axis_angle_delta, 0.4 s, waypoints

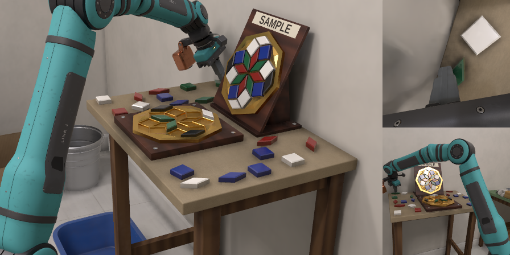R 831 433 31, 44 -16 -88, -81 -48 -32, 0. Camera -67 -995 579, 44 80 -40, 88 -48 1

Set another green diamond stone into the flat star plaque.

position: -2.4 0.1 -0.1; rotation: -0.06 0.94 0.35 0.1
